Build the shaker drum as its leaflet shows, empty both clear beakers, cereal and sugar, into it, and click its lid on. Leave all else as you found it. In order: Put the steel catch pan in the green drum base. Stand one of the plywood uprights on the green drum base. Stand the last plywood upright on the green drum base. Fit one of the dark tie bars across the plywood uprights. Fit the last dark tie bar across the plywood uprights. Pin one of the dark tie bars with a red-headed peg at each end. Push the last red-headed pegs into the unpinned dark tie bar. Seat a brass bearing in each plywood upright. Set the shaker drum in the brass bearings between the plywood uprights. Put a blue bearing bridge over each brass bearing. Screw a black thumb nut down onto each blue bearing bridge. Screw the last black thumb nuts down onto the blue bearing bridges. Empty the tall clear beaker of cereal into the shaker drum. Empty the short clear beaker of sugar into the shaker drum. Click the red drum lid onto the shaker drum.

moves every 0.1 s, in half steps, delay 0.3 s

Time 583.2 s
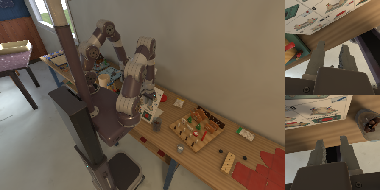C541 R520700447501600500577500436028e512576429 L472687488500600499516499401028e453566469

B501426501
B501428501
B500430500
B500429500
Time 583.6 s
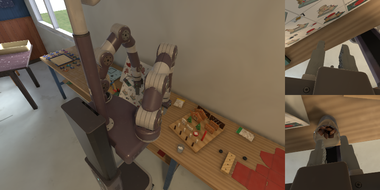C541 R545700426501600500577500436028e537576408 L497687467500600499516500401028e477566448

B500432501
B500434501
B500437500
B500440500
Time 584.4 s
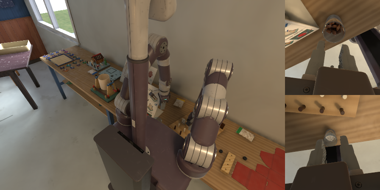C541 R586700390501600500577500436028e575576374 L539687431500600500516500401028e516566414

B500457500
B500461500
B500466500
B500470500
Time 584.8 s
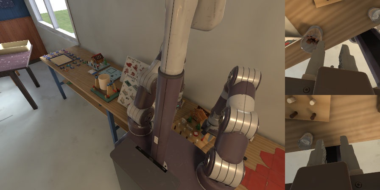C541 R603700376501600500577500436028e593576359 L555687416500600500516500401028e533566399

B500475500
B500479500
B500484501
B501489501
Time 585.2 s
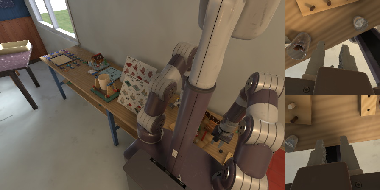C541 R614700366501600500577500436028e604576349 L566687407500600500516500401028e545566389

B501494500
hold
hold
hold
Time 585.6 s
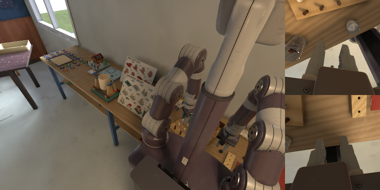C541 R618700362501600500577500436028e610576345 L571687403500600500516500401028e550566384

hold
hold
hold
hold
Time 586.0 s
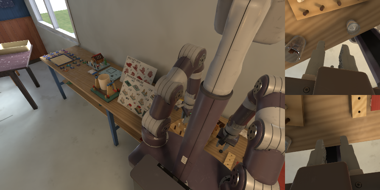C541 R618700363501600500577500436028e610576344 L570687403500600499516499401028e551566384

hold
hold
hold
hold
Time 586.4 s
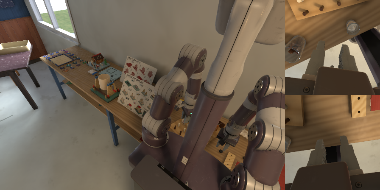C541 R618700363501600500577500436028e610576344 L571687403500600499516500401028e551566384

hold
hold
hold
hold
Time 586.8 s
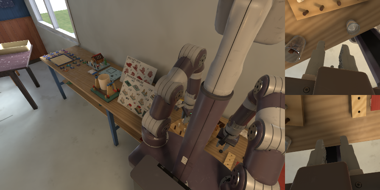C541 R618700363501600500577500436028e610576344 L571687403500600499516499401028e551566384

hold
hold
hold
hold
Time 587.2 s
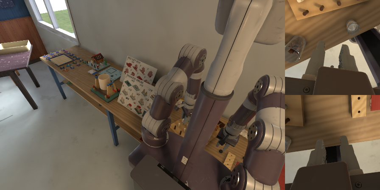C541 R618700363501600500577500436028e610576344 L571687403500600499516499401028e551566384

hold
hold
hold
hold
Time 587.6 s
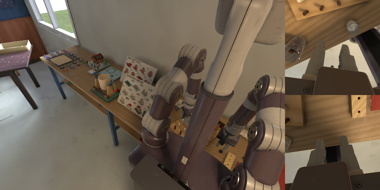C541 R618700363501600500577500436028e610576344 L571687403500600499516499401028e551566384

hold
hold
hold
hold
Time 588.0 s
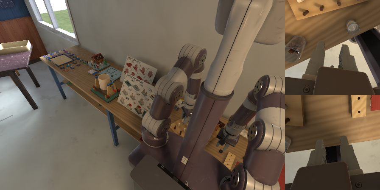C541 R618700363501600500577500436028e610576344 L571687403500600499516499401028e551566384

R515498484e518496503 L518506493500506500500e522502507
R535498467 L538514486500512500504
R559500449 L561526479500520500500
R574500433 L580534473500528500503
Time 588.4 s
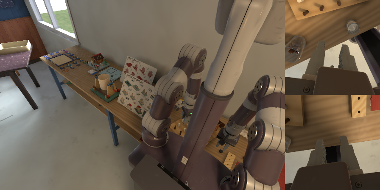C541 R619700362501600500577500436028e610576344 L571687403500600499516499401028e551566384

R583498428 L590534470502530499500
R582498427 L592536468500530497503
R574496433 L590536470500530497500
R565496441 L589536471500532497500
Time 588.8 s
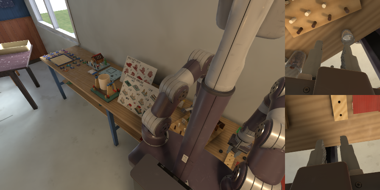C541 R634700349500600501577500436028e625575337 L588695398499600500496500400035e565574383

R547496457 L587536472500530497500
R530498474 L587536472500530497505
R515498487 L587536472499530498500
L590536473499532498503
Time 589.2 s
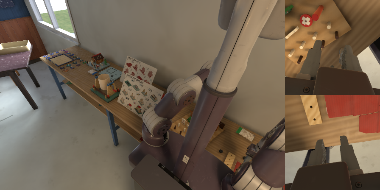C541 R648700337500600501577500436028e634575328 L606702392499600500476500403038e575582379

L590536473500532497500
L589538471500530497500
L578548475500526497500
L562560480500522497500
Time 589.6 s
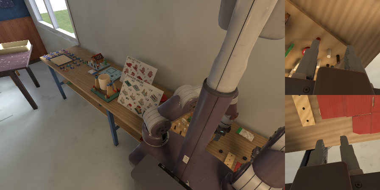C541 R651700335501600500577500436028e637575325 L628711386499600500451499413046e588599373

L535568488500514497500
L510570496499504496503
L498556501
L497538503500500497500
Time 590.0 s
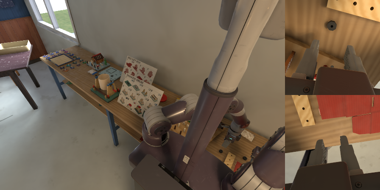C541 R651700335501600500577500436028e637575325 L642724381499600500438499422046e594618369

L497516500
L499502498
hold
hold
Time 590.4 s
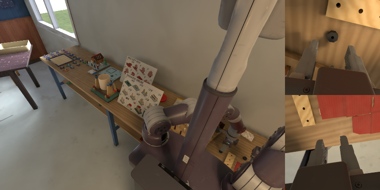C541 R651700335501600500577500436028e637575325 L642733381500600500438500422049e594627370

hold
hold
R496496501 L496498501
R494496502 L494498502
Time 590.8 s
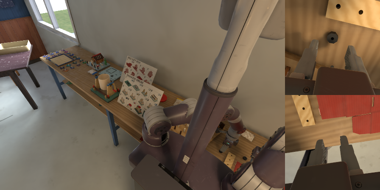C541 R651700335501600500577500436028e637575325 L642733381500600500438500422049e594627370

hold
hold
hold
hold
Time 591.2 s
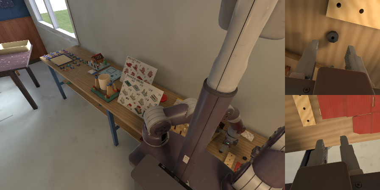C541 R650699335501600500577500436028e636575325 L642733382500600500438500422049e594627370

L499516498
L497536497
L496546498
L497546500
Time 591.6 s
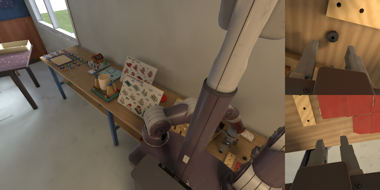C541 R650699335501600500577500436028e636575325 L642735381500600500438500422049e594628370

L498538501
L497524500
L497512500
L499502498
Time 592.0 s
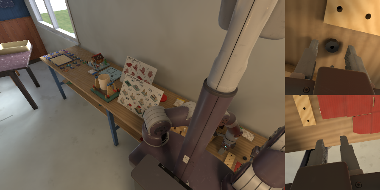C541 R650699335501600500577500436028e636575325 L642745381500600500438500422049e593639370

hold
L497496500500500500460
L497498500500500500460
L497498500500500500466
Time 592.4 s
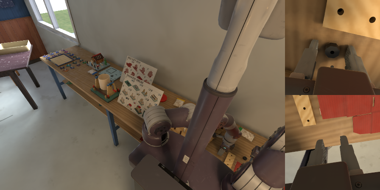C541 R650699335501600500577500436028e636575325 L642747381500600500438500422049e593641369

hold
hold
hold
hold
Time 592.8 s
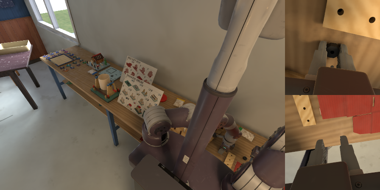C541 R650699335501600500577500436028e636575325 L642747381500600500438500422022e593641369

hold
hold
hold
hold
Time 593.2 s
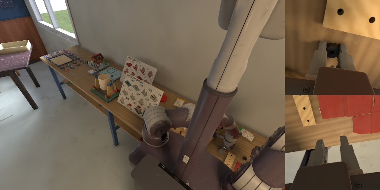C541 R650699335501600500577500436028e636575325 L642747381500600500438500422022e593641369

hold
hold
hold
R510510515500496500503 L496482501
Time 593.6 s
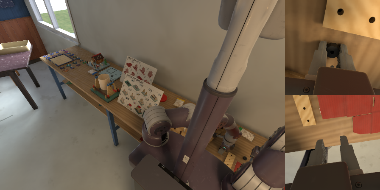C541 R650699335501600500577500436028e636575325 L642747381500600500438500422022e593641369

R523526533500490500507 L493466504
R537540550500484500500 L485448513
R551550565500480500505 L471440522
R554556572500478500500 L468438525
